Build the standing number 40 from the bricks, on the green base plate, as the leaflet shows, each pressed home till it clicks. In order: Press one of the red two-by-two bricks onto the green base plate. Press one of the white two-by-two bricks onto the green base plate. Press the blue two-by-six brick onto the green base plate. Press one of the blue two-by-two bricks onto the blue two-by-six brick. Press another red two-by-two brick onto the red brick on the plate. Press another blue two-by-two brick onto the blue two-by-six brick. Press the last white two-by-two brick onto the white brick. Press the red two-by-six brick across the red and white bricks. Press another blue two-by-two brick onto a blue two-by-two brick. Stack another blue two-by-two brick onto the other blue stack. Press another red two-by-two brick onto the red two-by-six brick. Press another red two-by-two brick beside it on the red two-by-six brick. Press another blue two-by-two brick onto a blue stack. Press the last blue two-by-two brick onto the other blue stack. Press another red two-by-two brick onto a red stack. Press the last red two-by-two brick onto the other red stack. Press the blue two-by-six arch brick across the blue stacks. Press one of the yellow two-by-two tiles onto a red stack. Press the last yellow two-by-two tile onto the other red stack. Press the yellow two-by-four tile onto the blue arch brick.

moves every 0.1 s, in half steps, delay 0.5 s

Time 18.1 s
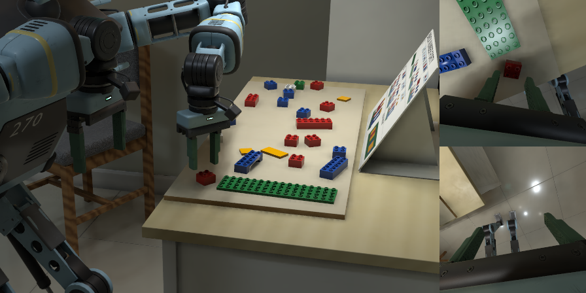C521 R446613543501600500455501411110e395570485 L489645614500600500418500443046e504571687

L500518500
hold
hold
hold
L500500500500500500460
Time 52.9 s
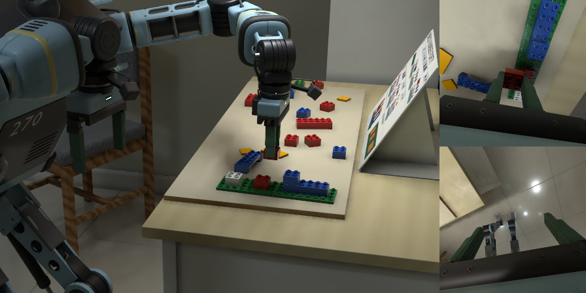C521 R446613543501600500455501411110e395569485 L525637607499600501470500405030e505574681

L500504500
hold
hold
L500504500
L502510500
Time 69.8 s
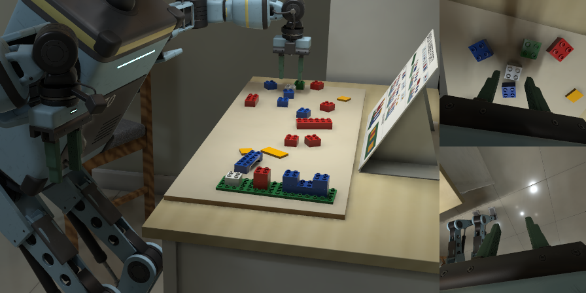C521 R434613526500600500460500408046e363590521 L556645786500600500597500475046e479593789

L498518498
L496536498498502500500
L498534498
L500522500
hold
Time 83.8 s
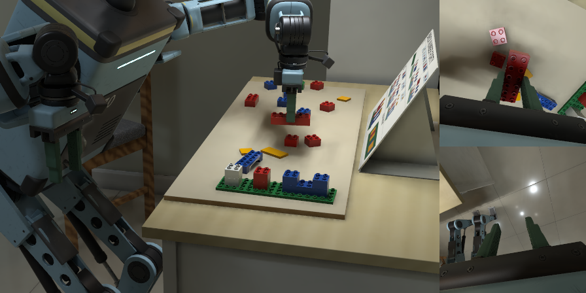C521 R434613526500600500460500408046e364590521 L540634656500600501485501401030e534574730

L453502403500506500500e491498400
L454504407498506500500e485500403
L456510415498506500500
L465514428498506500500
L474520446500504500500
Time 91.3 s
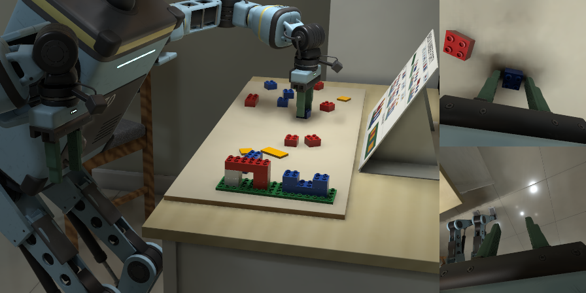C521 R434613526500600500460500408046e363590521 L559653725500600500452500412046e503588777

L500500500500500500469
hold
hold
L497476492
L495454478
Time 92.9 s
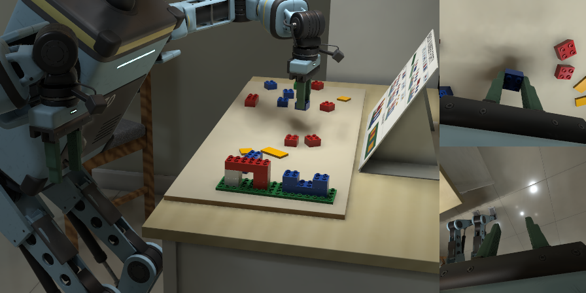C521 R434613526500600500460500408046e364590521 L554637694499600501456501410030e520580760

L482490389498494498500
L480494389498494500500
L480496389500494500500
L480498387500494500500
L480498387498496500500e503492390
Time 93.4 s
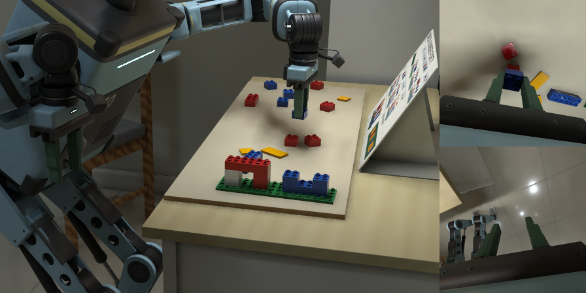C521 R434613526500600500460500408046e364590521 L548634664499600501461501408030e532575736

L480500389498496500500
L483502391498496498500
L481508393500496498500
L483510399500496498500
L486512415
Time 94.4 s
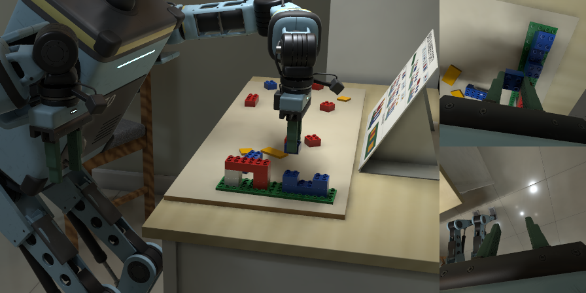C521 R434613526500600500460500408046e364590521 L537634605500600501470501405030e531576679

hold
hold
L502504502
L502510502
L500512500
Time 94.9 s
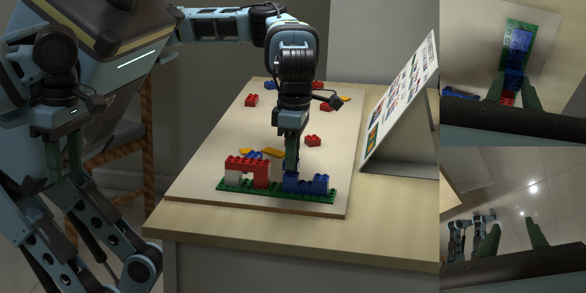C521 R434613526500600500460500408046e364590521 L536639598500600501471501404030e529579674

L500508500
L502506500
L504506500
L504510500
L502518500
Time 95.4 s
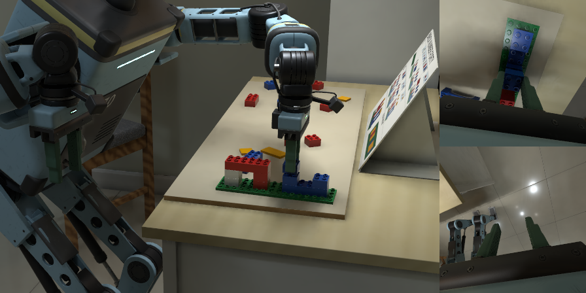C521 R434613526500600500460500408046e364590521 L536641598499600501471500404030e529580675

L500520500
L500522500
hold
hold
L500510500
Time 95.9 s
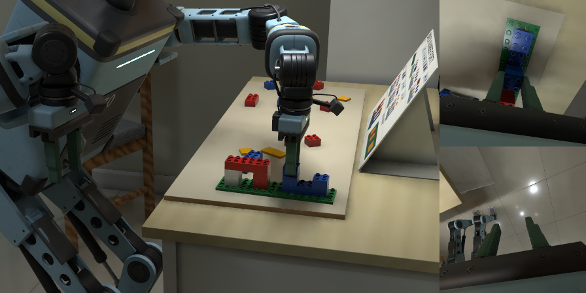C521 R434613526500600500460500408046e364590521 L537642598499600500471500404030e529580674

L500500500500500500516
L500498500
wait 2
L500496500
L500476504
L501456514e503468516
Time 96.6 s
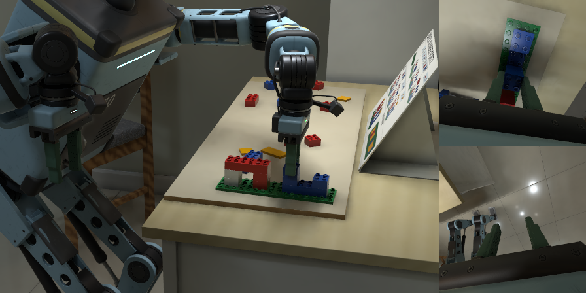C521 R434613526500600500460500408046e364590521 L537642598499600500471500404037e530580675

L503454548
L506464584
L507476606
L508486612
L506492612
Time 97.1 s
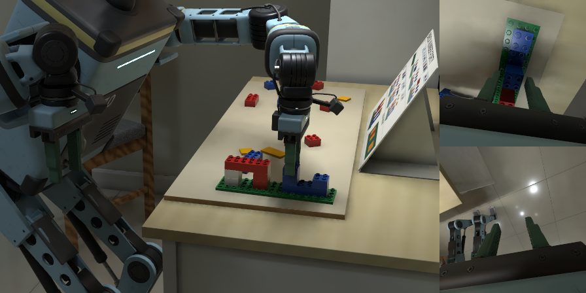C521 R434613526500600500460500408046e364590521 L537638599499600500471500404046e530577676

L506496612e505490610
L508498614
L508500614
L506502614
L506504612
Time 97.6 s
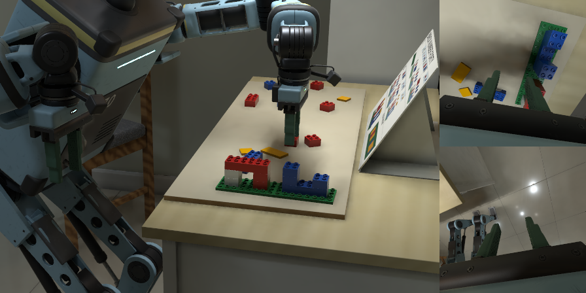C521 R434613526500600500460500408046e364590521 L538631623500600500471500404046e536573703

L508504612
L508506612e461512605
L508506612e453512603
L506508612e446516598
L506510612e440522594
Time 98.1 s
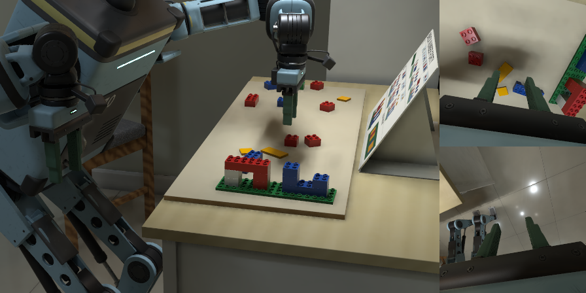C521 R434613526500600500460500408046e364590521 L540630653500600500471500404046e533574733

L507510610e436522587
L507510610
L506512612
L506514612
L508514612
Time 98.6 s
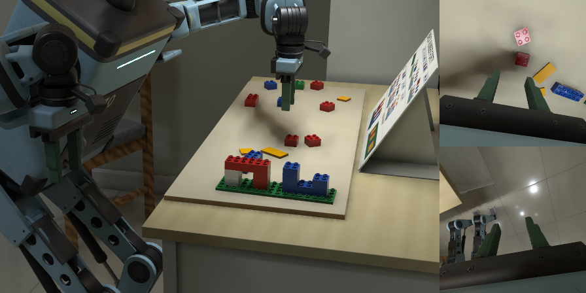C521 R434613526500600500460500408046e364590521 L542632684500600500471500404046e520578761

L507516610
L507518608
L505520608
L505522602e439520524
Re498496500 L506524588e451520519
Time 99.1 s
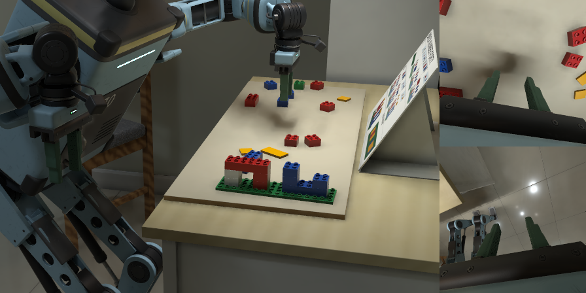C521 R434613526500600500460500408046e364590521 L544635714500600500471500404046e500585780

L505524572
L503524550
L502524530
L501514512
hold
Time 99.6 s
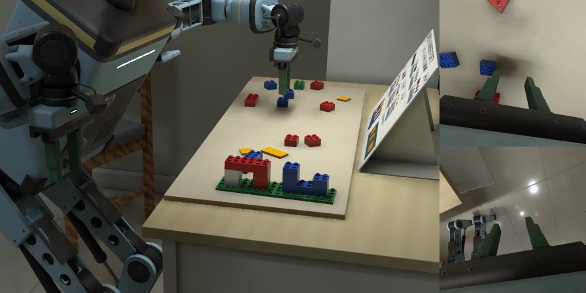C521 R434613526500600500460500408046e363590521 L546641742500600500471500404046e483591788

L500500500
hold
hold
hold
L502520498500494500500
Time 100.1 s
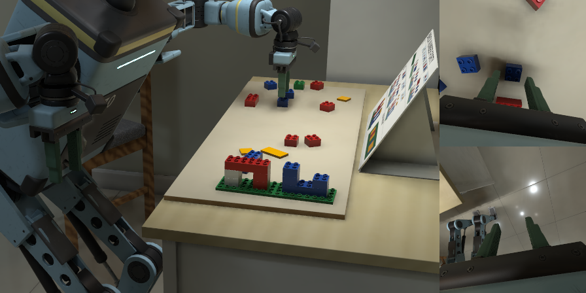C521 R434613526500600500460500408046e363590521 L547646752500600500471500404046e480592789

L502538496500488500500
L500534498
L500520500
L500508500
L500502500
hold
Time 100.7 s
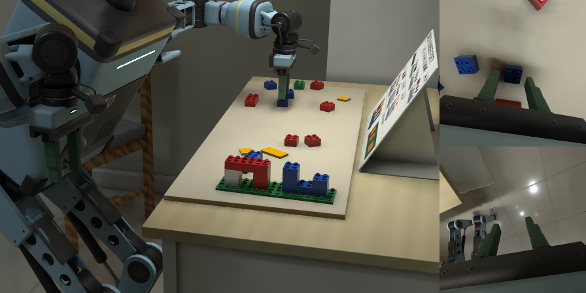C521 R434613526500600500460500408046e363590521 L547650751500600500475500403046e480591789

L500500500500500500460
L500500500500500500460
L500500500500500500462
hold
hold
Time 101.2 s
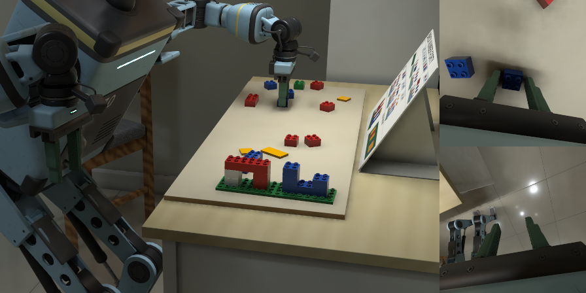C521 R434613526500600500460500408046e363590521 L547653751500600500476500403046e480591789

hold
L501480492
L501458480
L501452450
L503456420
L505464401
L505472395
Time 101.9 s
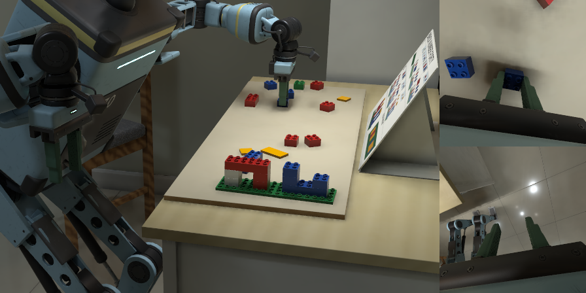C521 R434613526500600500460500408046e363590521 L547652751500600500476500403030e480591789

L503478396498502500500
L503480394e571478457
L505482393
L505486391
L503490392500502500500
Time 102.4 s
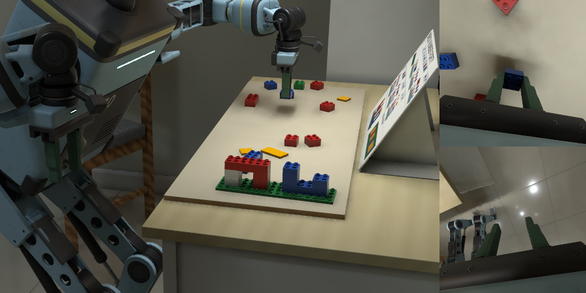C521 R434613526500600500460500408046e363590521 L548641733500600501476501403030e493588784

L505488393
L505488393
Re500500498 L503490392e558458416
L503492392500502500500e552454412
L505492393
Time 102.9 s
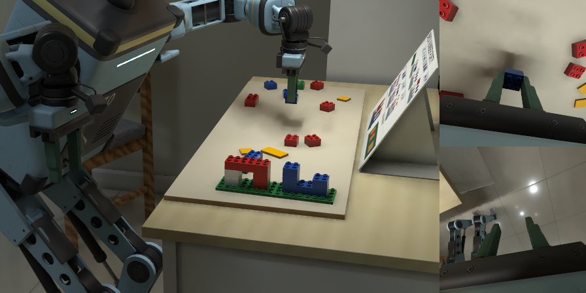C521 R434613526500600500460500408046e363589521 L549636704500600500475500403030e513583769

L505494393
L505494391498502500500
L503496392
L503498392e523492396
L505498391500502498500e515490397
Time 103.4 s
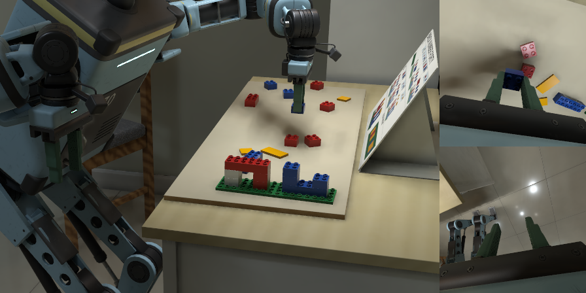C521 R434614526500600500460500408046e363590521 L549634675500600501473501404030e529576745

L505498393e509494393
L505500393e501498396
L505502391
L503502392
L503502394498502498500
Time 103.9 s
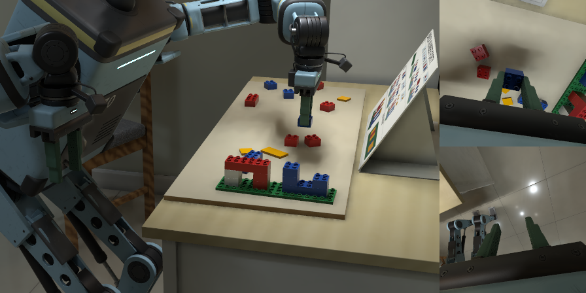C521 R434613526500600500460500408046e363589521 L550633645499600501472501404030e536574717

L505508399
L506510405
L503512422
L504516440
L504520466
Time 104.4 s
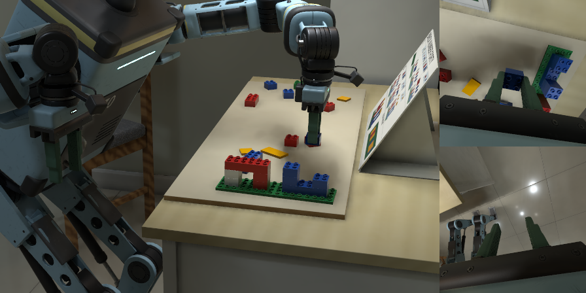C521 R434613526500600500460500408046e364590521 L551633615499600501472501404030e534575687

L503522486
L502514498
hold
hold
hold
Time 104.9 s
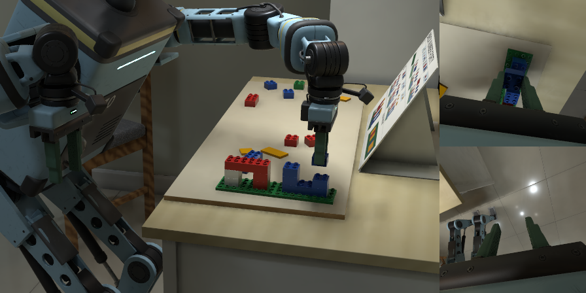C521 R434613526500600500460500408046e364590521 L551636594500600501471500404030e525580666

L500506500500502502500
L500512502
L500512500
L500508500
L502504500
L504504500
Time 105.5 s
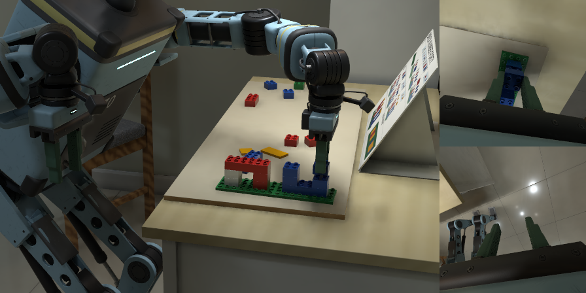C521 R434613526500600500460500408046e363590521 L552639593500600500471500404030e525581666

L502510500
L500516500
L500520500
L500522500
hold
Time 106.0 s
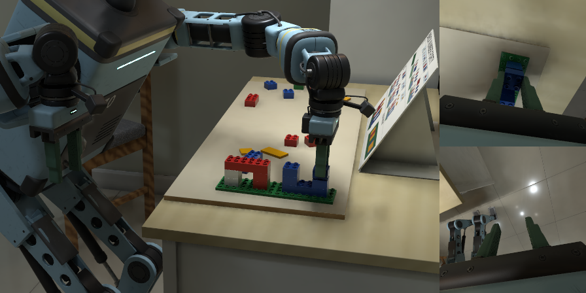C521 R434613526500600500460500408046e363590521 L552641593499600500470500405030e525583665

hold
hold
L500510500
L500502500500500500516
L500500500
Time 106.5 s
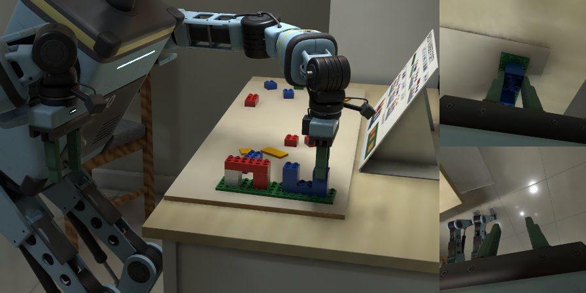C521 R434613526500600500460500408046e363590521 L552642593499600500470500405030e525583665

hold
hold
L500494500
L500476502
L499456510
L497452542500502500500
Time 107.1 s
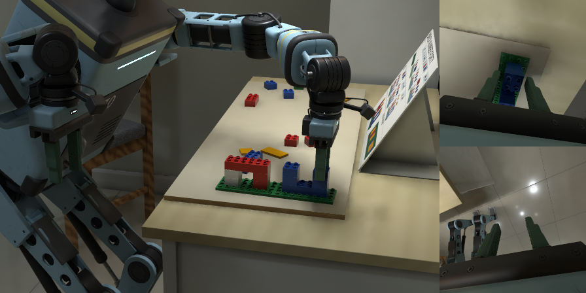C521 R434613526500600500460500408046e364590521 L552642593499600500470500405046e525583665

L493460579
L493476603500502500500e546470617
L489490609500504500500e534474620
L487502611
L487508611500504502500
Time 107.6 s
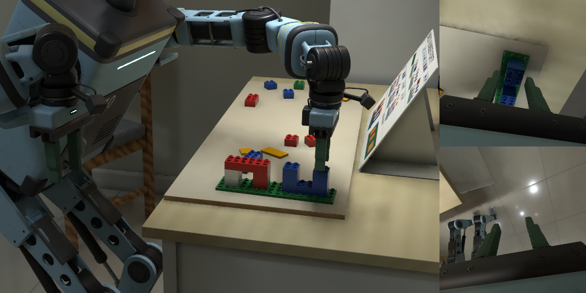C521 R434613526500600500460500408046e363590521 L551634597500600500470500405046e527579670

L489512611
L491514611502504502500
L491518611
L489524609500504502500
L489528605e481512600
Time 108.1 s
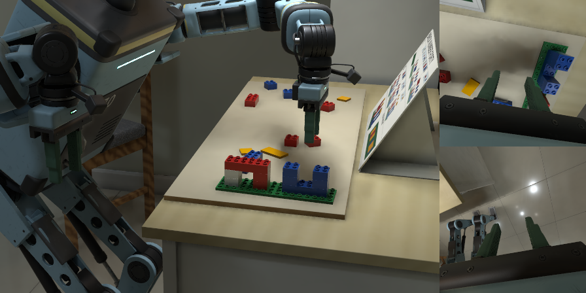C521 R434613526500600500460500408046e363590521 L549632626500600500467500406046e536573702

L491530599502502500500e476510592
L492532583502502500500e477516574
L492534565e480518559
L497532542
L500528524500502500500
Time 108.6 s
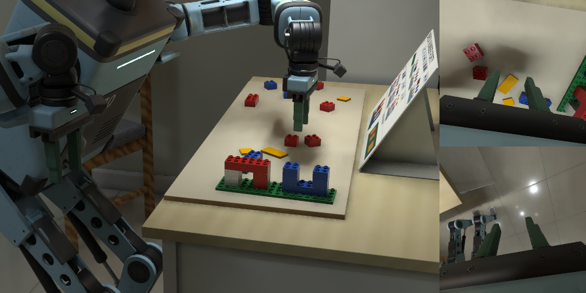C521 R434613526500600500460500408046e363590521 L547637655500600500464500407046e534576731

L499518510
hold
hold
hold
L500518500500494500500
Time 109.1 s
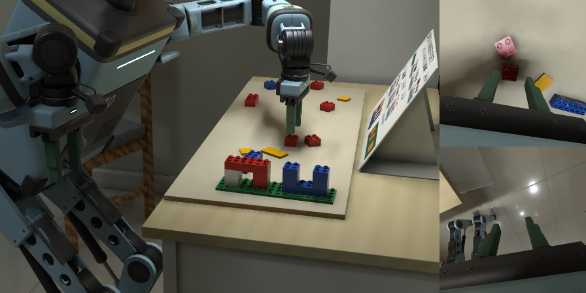C521 R434613526500600500460500408046e363590521 L545645670500600500463500407046e529580746

L498536500502488502500
L498534500
L500522500
hold
L500502500
L500500500500500500460
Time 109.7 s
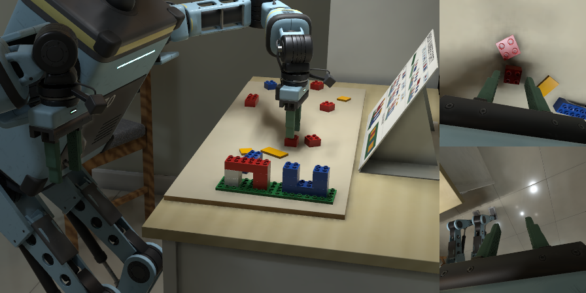C521 R434613526500600500460500408046e363590521 L545650671500600501466500406046e530583745

L500500500500500500460
L500500500500500500461
hold
hold
hold
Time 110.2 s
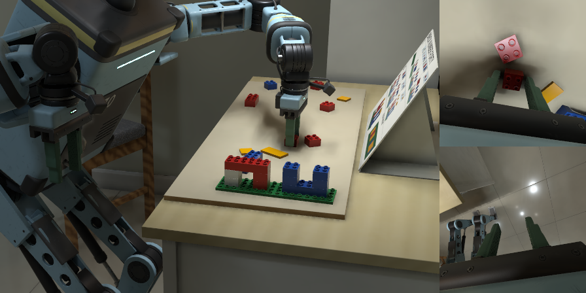C521 R434613526500600500460500408046e363590521 L545653671499600501467501406039e530584745

L498476496
L493450488
L480434467500498500500e508466477
L466432442e515464455
L455440425e520466437
L448452415e521470422
L446462409498498500500e518472413
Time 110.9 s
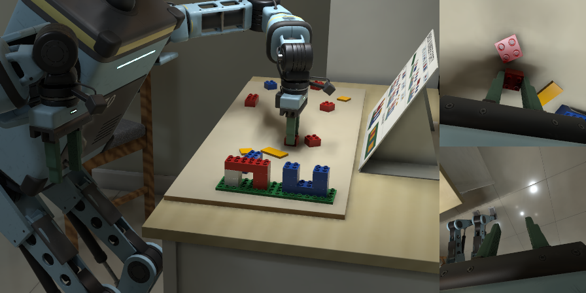C521 R434613526500600500460500408046e363590521 L545649670499600501467501405030e530582745

L446470407498498500500e514476411
L443478406e509480403
L443482406e503482400
L443486406498498500500e495480398
L441492406e491490398
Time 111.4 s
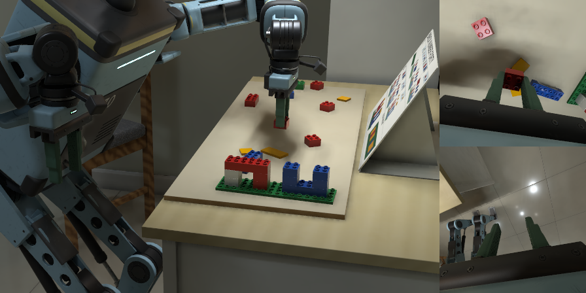C521 R434613526500600500460500408046e363589521 L534634653500600501468501405030e535573727

L444498408500498500500e485494399
L448504413
L457514429
L468518446
L482524469
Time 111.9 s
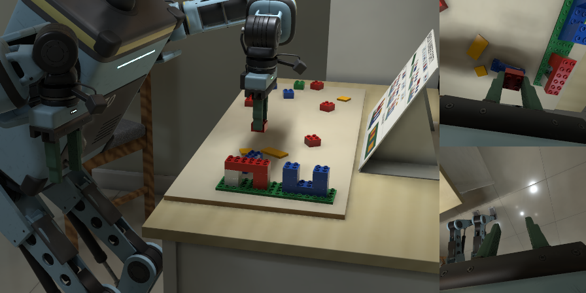C521 R434613526500600500460500408046e363590521 L518629627499600501470501405030e535568699

L493526488
L498516498
hold
hold
hold
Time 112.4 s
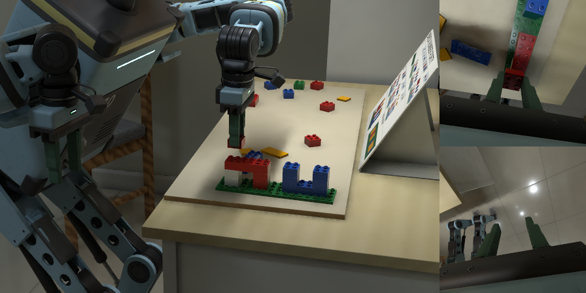C521 R434613526500600500460500408046e363590521 L506631608500600501470501405030e530570680

hold
hold
L502500502
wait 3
L502506500
L502510498
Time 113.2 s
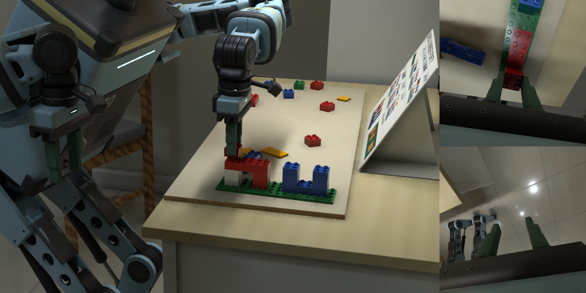C521 R434613526500600500460500408046e363590521 L506634607499600501470500405030e530571680

L502510498
L500508500
L496506502
L494506502
L496512500
L500520500
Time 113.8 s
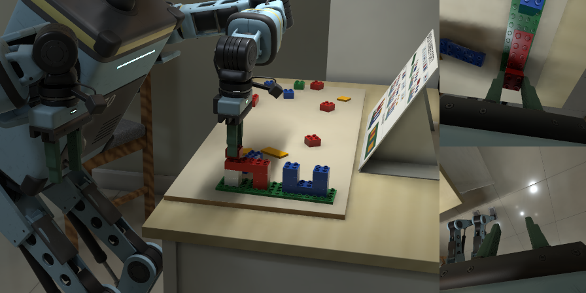C521 R434613526500600500460500408046e363590521 L506635607499600501470501404030e531572680

L502520500
L502520500500500500500
hold
hold
L500510500
